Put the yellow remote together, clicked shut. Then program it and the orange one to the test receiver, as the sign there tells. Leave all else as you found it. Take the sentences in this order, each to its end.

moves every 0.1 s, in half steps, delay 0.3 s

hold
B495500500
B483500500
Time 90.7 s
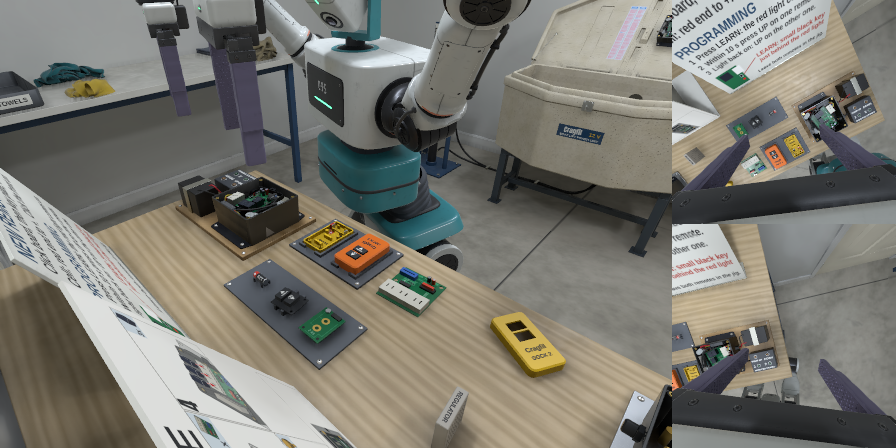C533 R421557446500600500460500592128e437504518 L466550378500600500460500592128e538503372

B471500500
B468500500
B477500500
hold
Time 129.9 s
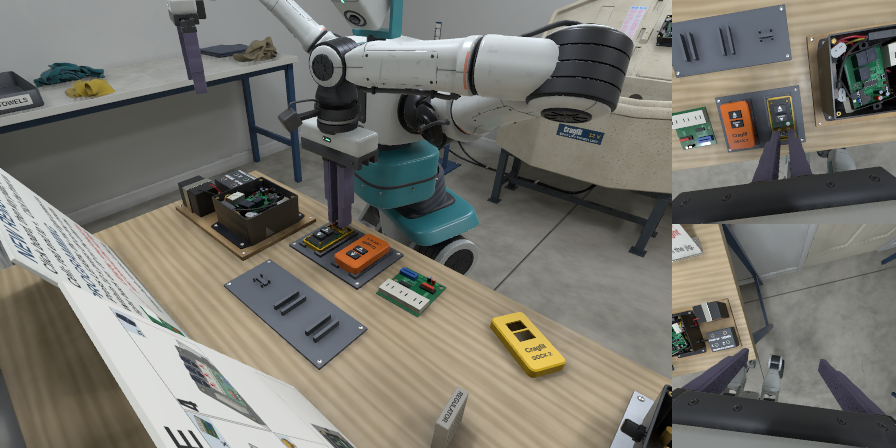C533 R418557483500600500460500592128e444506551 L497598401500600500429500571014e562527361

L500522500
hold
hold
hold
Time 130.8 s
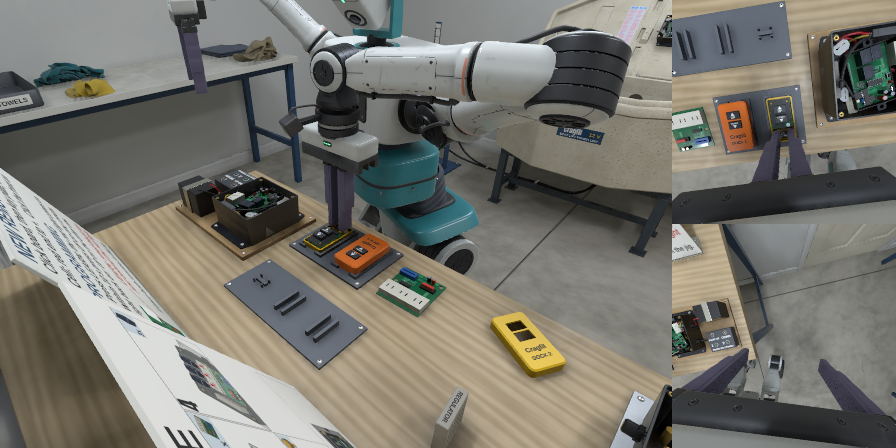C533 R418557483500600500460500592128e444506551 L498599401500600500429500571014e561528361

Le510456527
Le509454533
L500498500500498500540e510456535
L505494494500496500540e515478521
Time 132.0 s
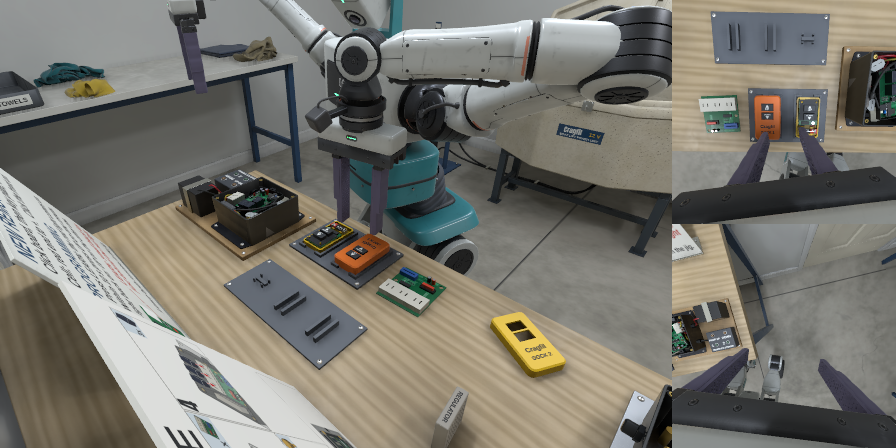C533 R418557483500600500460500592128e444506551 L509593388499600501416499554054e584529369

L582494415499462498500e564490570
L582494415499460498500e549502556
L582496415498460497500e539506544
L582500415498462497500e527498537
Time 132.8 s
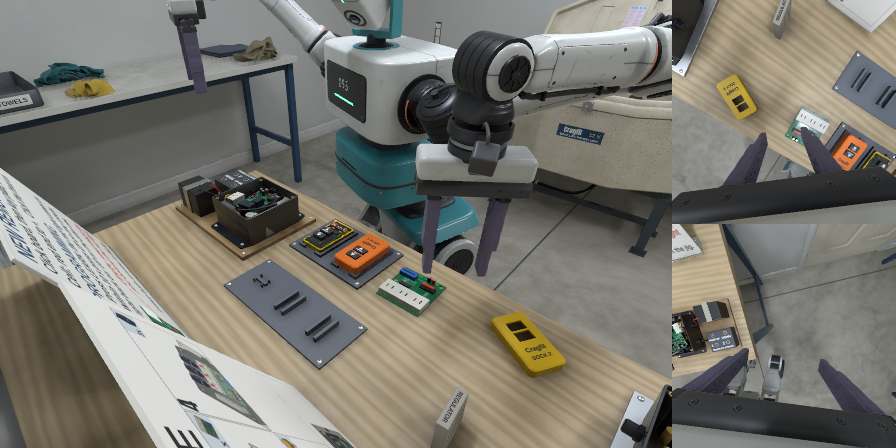C533 R418557483500600500460500592128e444506551 L539591356499600501400499506062e606529390

L542518455496476498500
L525516473497486500500
L512510489499494498500
hold
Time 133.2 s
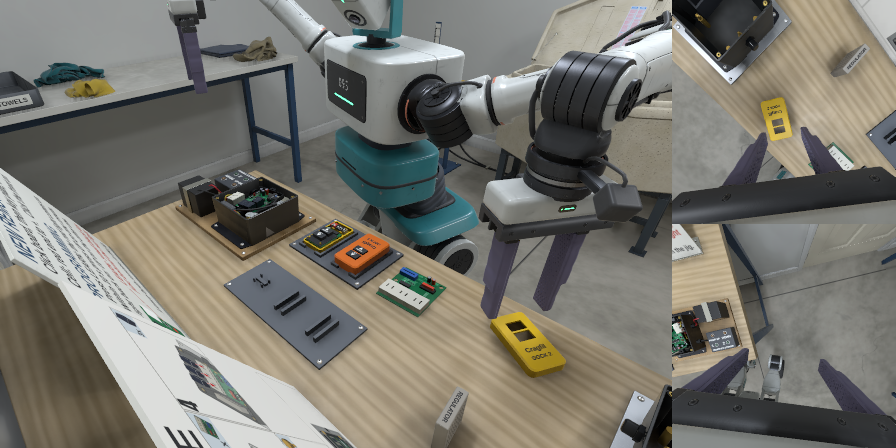C533 R418557483500600500460500592128e444506551 L555594339499600501403500477062e608529392

hold
L499500498
L497508500
L496518501
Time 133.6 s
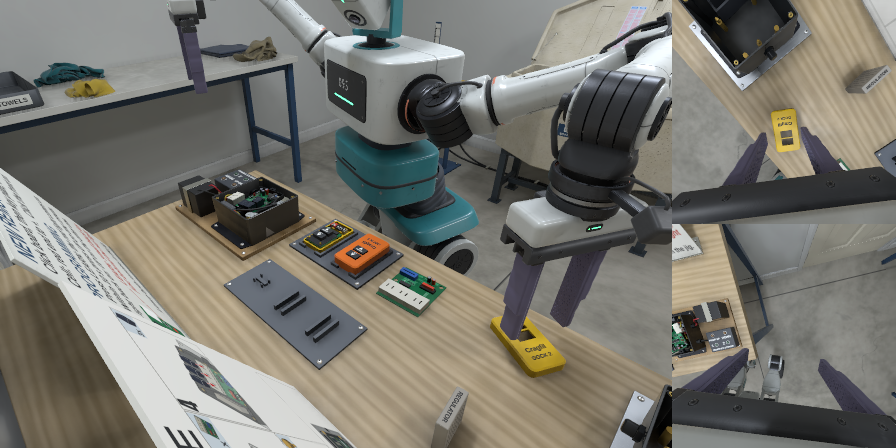C533 R418557483500600500460500592128e444506551 L557596337500600501404500473062e608529392

L497530502500498500500
L497536502
L497528500
L498516501
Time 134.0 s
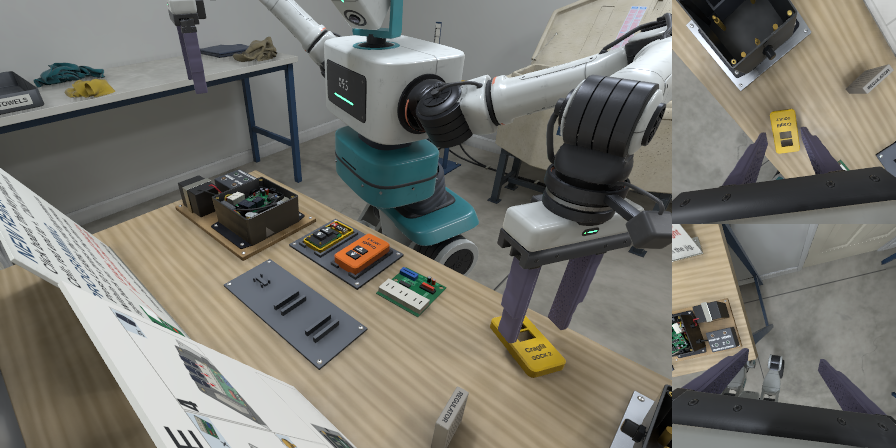C533 R418557483500600500460500592128e444506551 L557598337500600500404500473062e608530392

hold
L500502500
hold
L502500499500500500485
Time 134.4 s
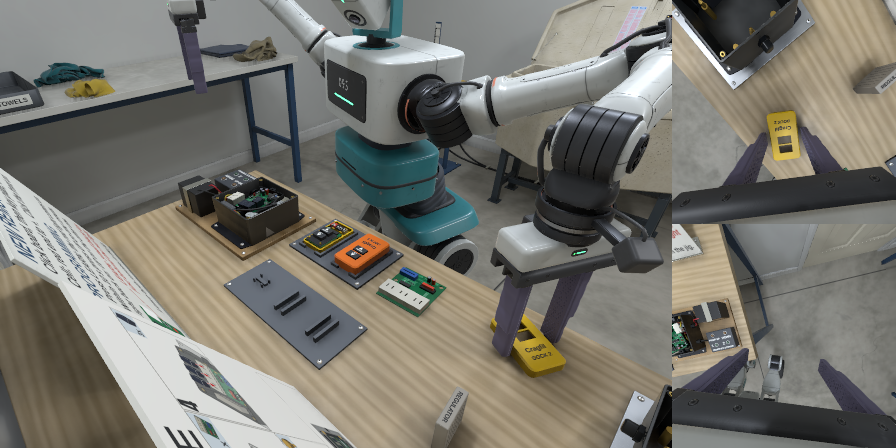C533 R418557483500600500460500592128e444506551 L556604337500600500404500473062e608530391

hold
hold
hold
hold
hold
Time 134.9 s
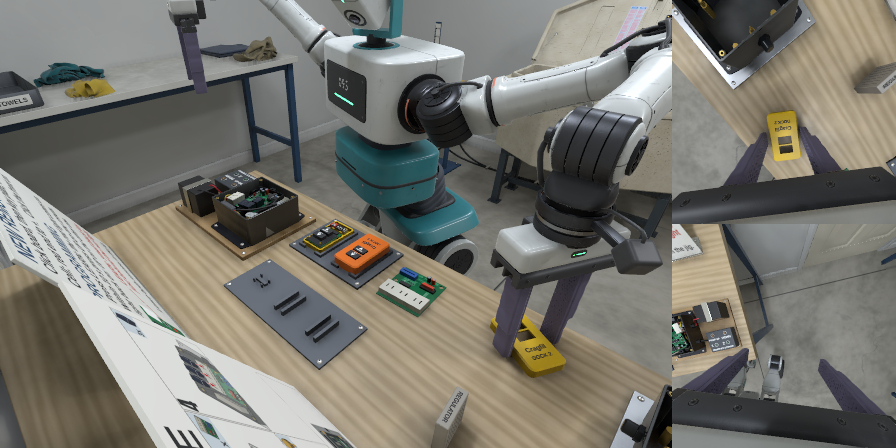C533 R418557483500600500460500592128e444506551 L556604337500600500404500473049e608530391

L497488502500496500500
L493474505500490500500
L484458516500474500500
L471448528500456500500
L452454549500440500500e490476507
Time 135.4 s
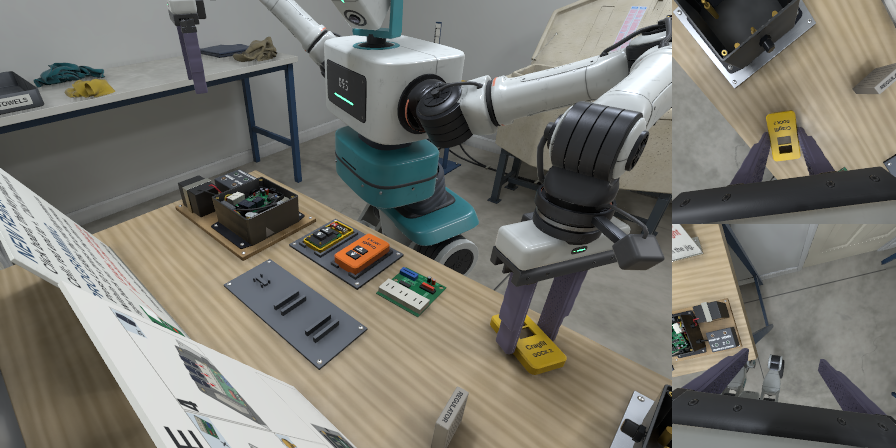C533 R418557483500600500460500592128e444506551 L556601337500600500405500469049e608529392

L433466568500428500500e492486499
L421482579500422500500e484480494
L414496583501422502500e472464495
L413502584501422502500e461452493
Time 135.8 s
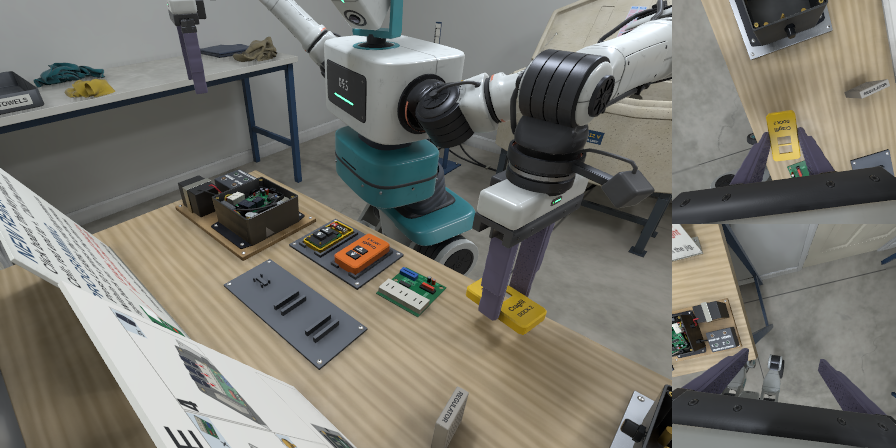C533 R418557483500600500460500592128e444506551 L546591348500600499427500432049e606525393

L411504585501420502500e451444493
L414506586502422503500e445450488
L414508583502424503500e443466475
L416510582500424503500e435480458
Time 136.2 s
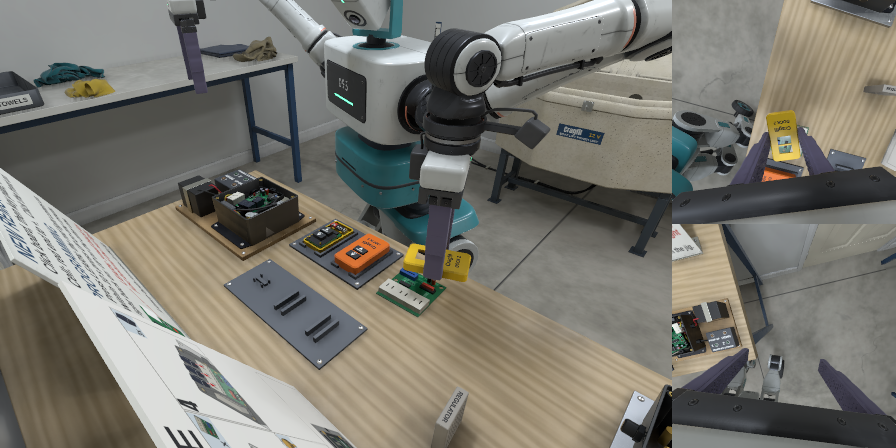C533 R418557483500600500460500592128e444506551 L527591367501600499479499402049e596514392

L415512580500424503500e425488450
L418510578502428503500e418486458
L425510573502434503500e415482470
L442508556502448503500e432486480
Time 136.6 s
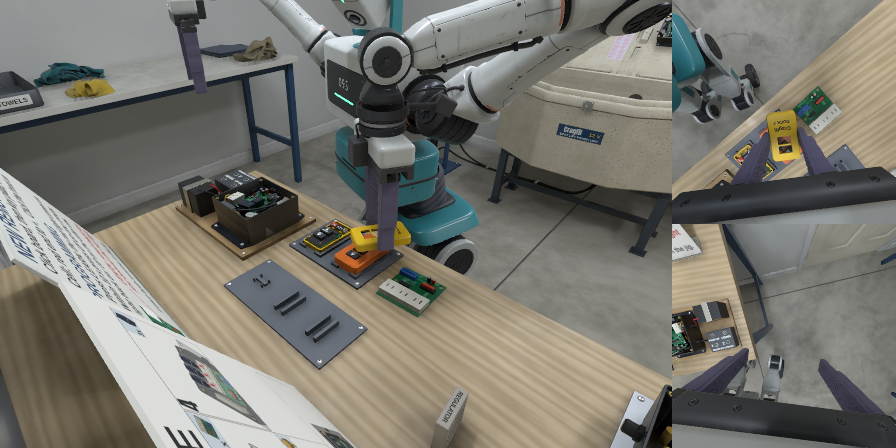C533 R418557483500600500460500592128e444506551 L509593385501600498536498407049e581507384

L461506538502466503500e455496485
L478508518502482503500e478508483
L492510506e494514482
Le501512487
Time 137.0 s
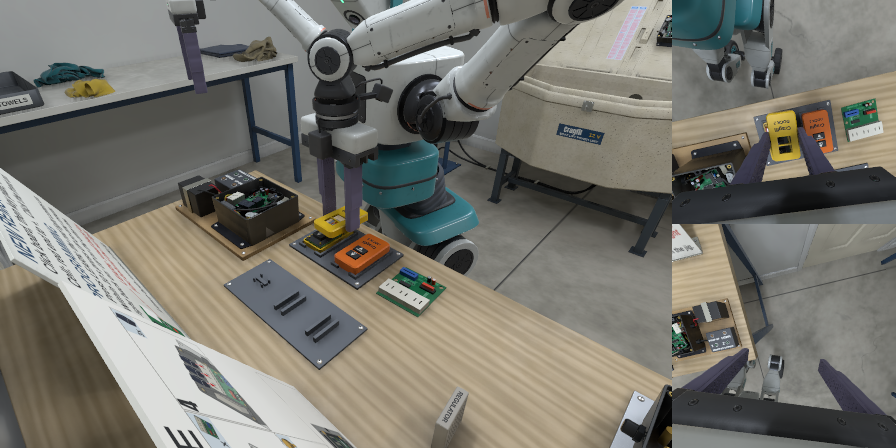C533 R418557483500600500460500592128e444506551 L496595398501600499569499428049e564503380

L499502498
hold
L500500500
L500500500
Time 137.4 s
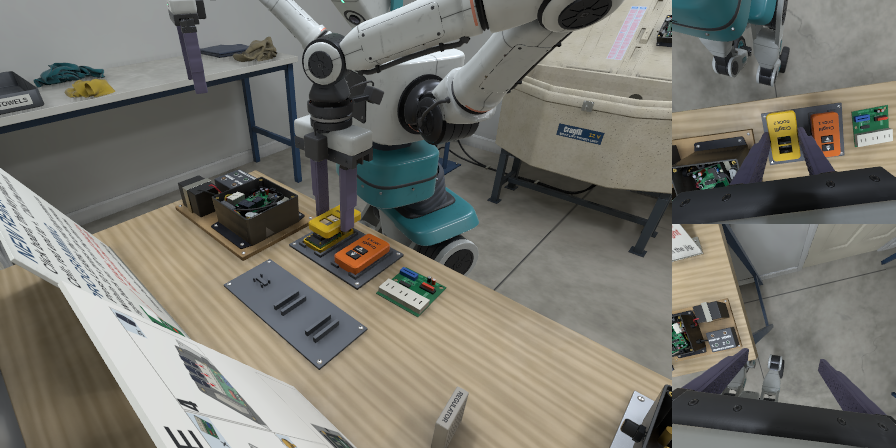C533 R418557483500600500460500592128e444506551 L495596398500600500571500430049e563506377

L494502495
L485504486
L485504486
L490504490
L495506496
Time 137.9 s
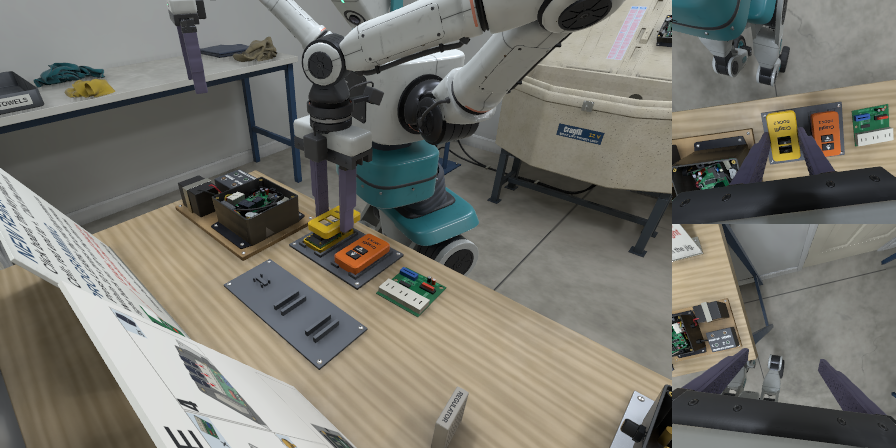C533 R418557483500600500460500592128e444506551 L494596397500600500571500429049e562506377

L499508498e499510488
L500510500e500518483
L500510500e498516484
L500508500e497510490
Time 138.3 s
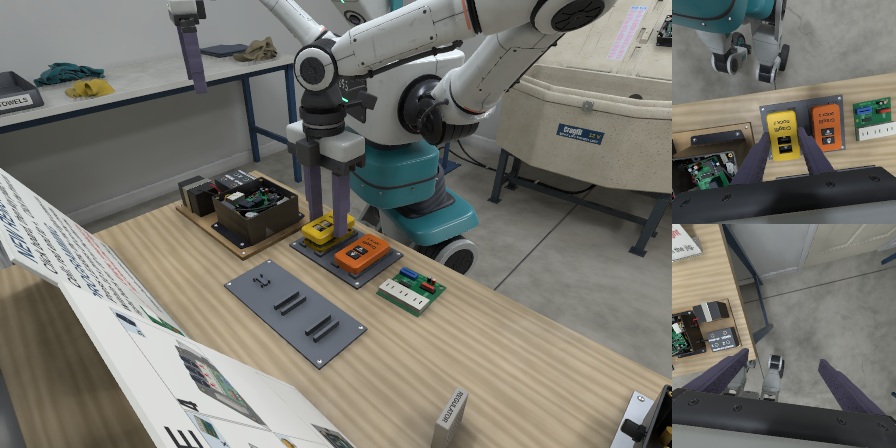C533 R418557483500600500460500592128e444506551 L492598396500600500571500429049e561507376

L500508500
L500508500
L500506500
hold
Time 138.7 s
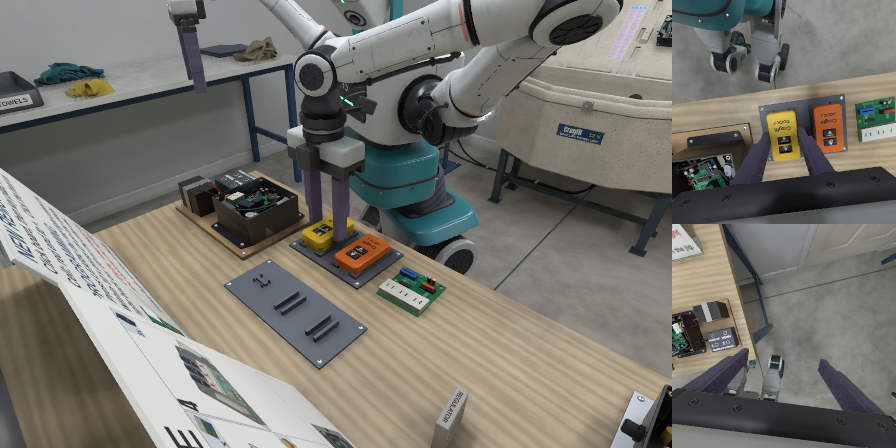C533 R418557483500600500460500592128e444506551 L492600396500600500571500429049e560509373

hold
hold
L500500500500500500507
hold
hold
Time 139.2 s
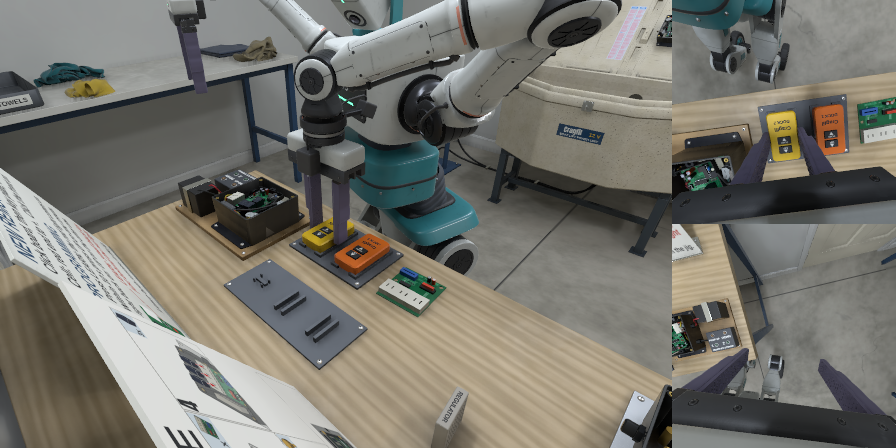C533 R418557483500600500460500592128e444506551 L492600396500600500571500429049e560509373

hold
L500496500
L500484500
L500474500
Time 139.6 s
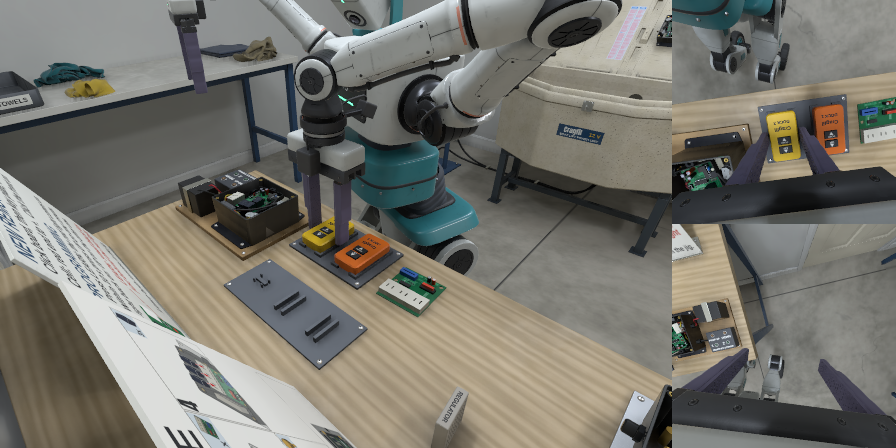C533 R418557483500600500460500592128e444506551 L492601396500600500571500429056e560509373

L500482500
L500494500
hold
L500500500
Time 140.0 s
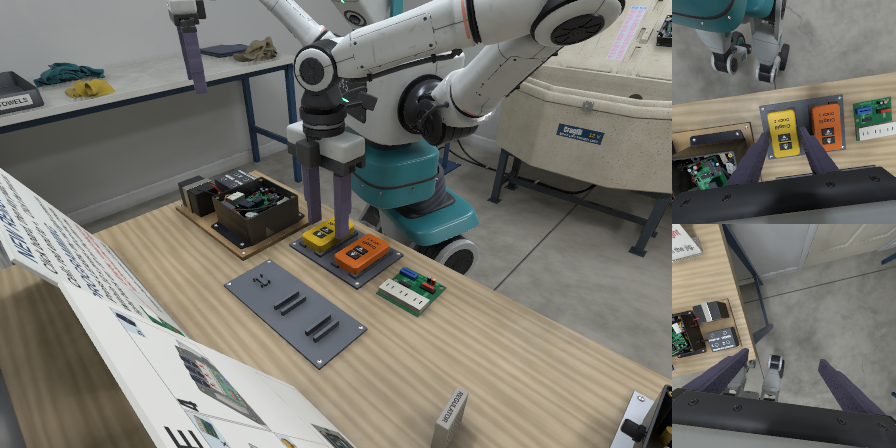C533 R418557483500600500460500592128e444506551 L492597396500600500571500429056e561509374

L500500500500500500473
hold
hold
hold
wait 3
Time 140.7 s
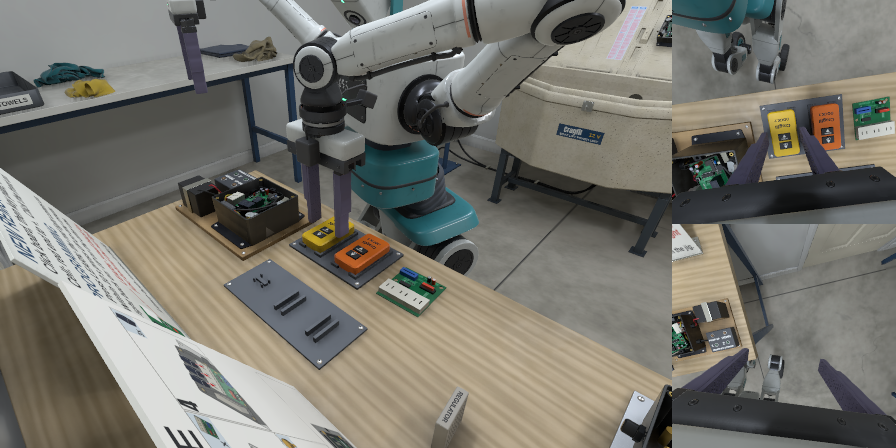C533 R418557483500600500460500592128e444506551 L492597396500600500571500429048e561508374

hold
L500504500
L500510500
L500516500
L500518500
L500522500
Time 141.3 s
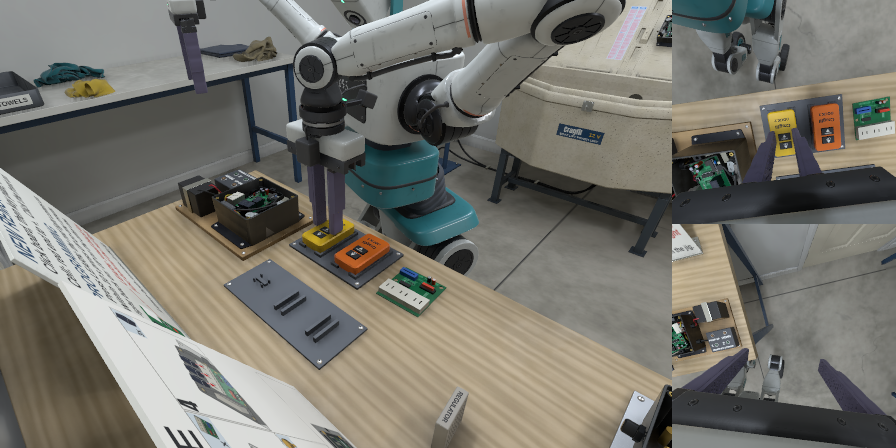C533 R418557483500600500460500592128e444506551 L492597396500600500571500429029e561509374

L500528500
L500534500
L500538500
hold
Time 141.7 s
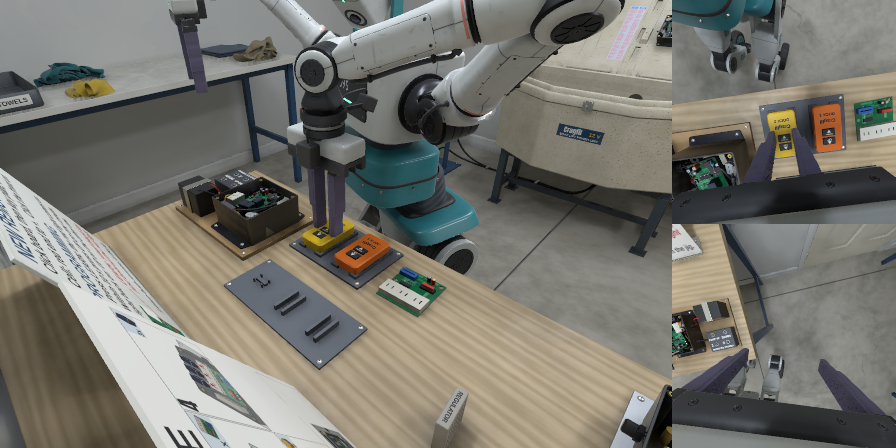C533 R418557483500600500460500592128e444506551 L492598396500600499571500429029e560508374

hold
L501516502
L501496502502502499533
L498482504500508500500
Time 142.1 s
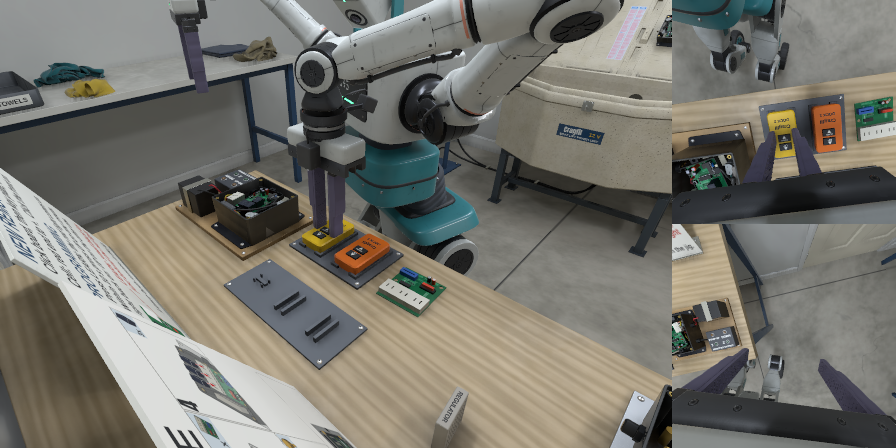C533 R419557483500600500460500592128e444506551 L492598396500600499571500429029e560508374

L495470506500516503500
L487458509501532502500
L477448516500548500500
L465452527499562498500
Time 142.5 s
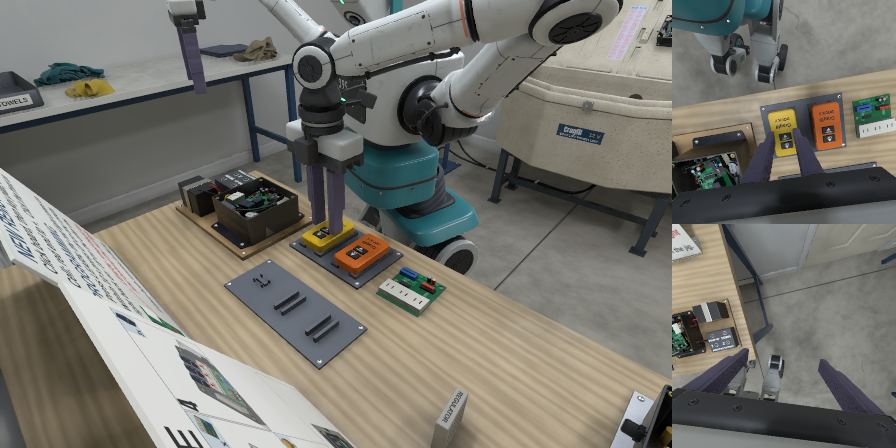C533 R418557483500600500460500592128e444506551 L492596396500600500568500426044e561508374

L453464541500568500500
L440482550502570499500e422498494
L433496555500572500500e406512486
L430502557500572500500e402522486
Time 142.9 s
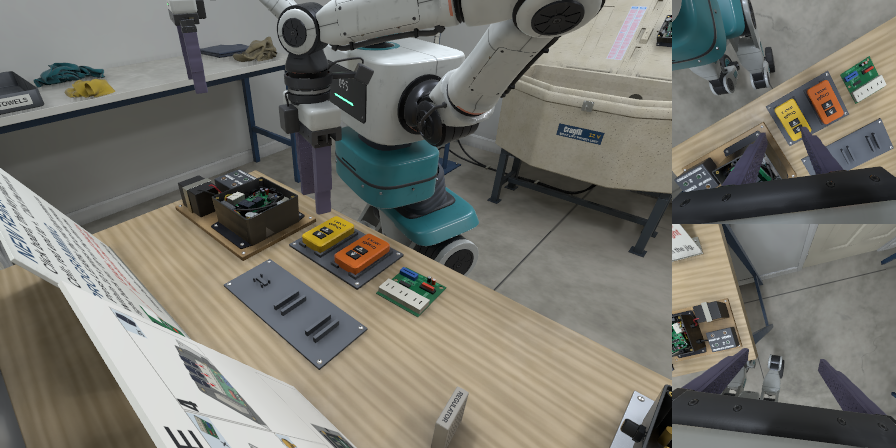C533 R418557483500600500460500592128e444506551 L484585402500600499527499404062e554505376

L430502557501570502500e400532490
L437504552503564500500e410530498
L444508545503556500500e427518511
L460508533501542502500e449512512
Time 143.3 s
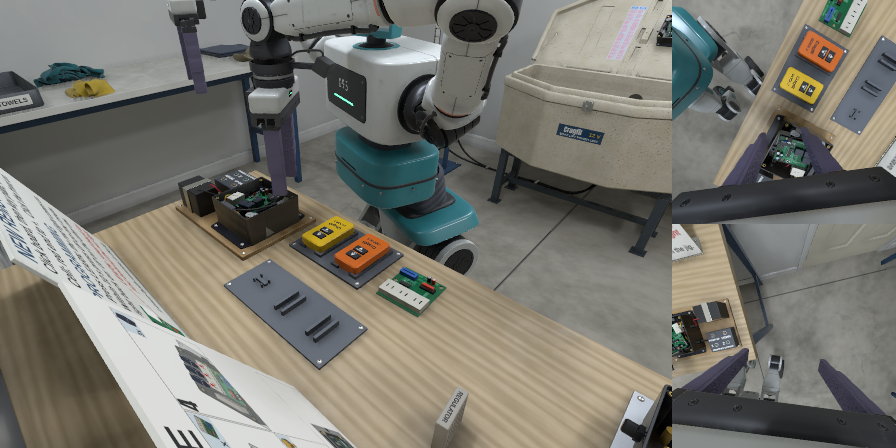C533 R418557483500600500460500592128e444506551 L469584415500600499472499404062e531509374

L475508520500526503500e467518499
L489504508501512502500e483518493
hold
L500500500
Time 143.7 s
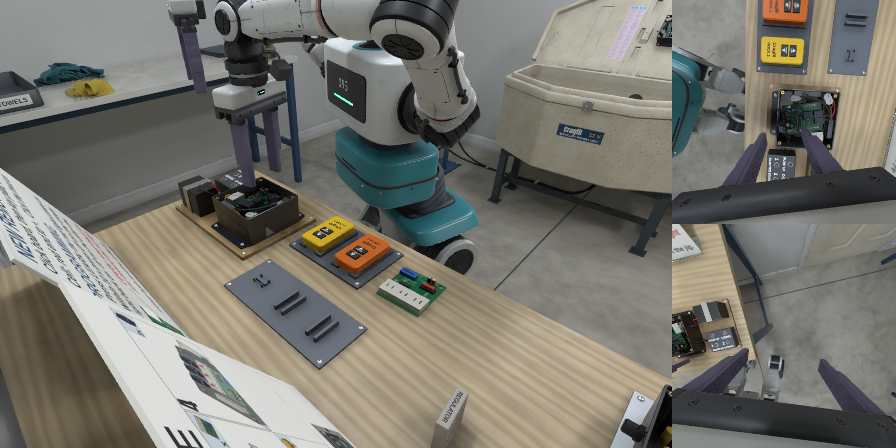C533 R418557483500600500460500592128e444506551 L460585423500600499442500418062e518513376

hold
L500502500
L499508498
L497514500
L498520501
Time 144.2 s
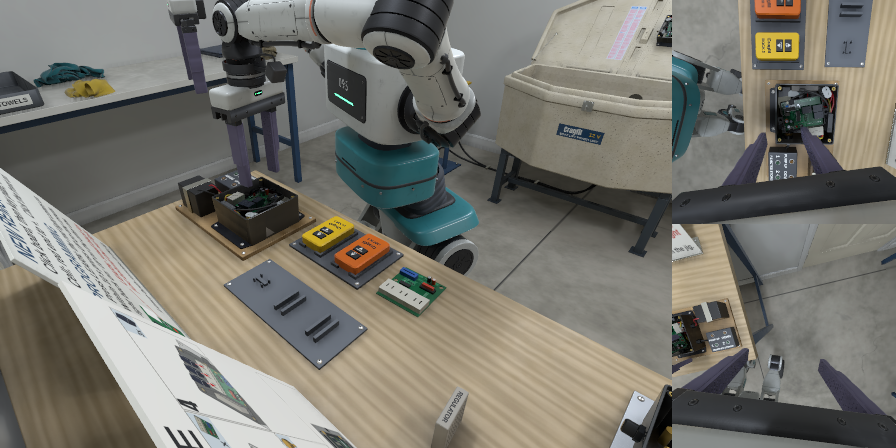C533 R418557483500600500460500592128e444506551 L460586423500600500441500419062e517514375

L500522500
L500520500
L500516500
hold
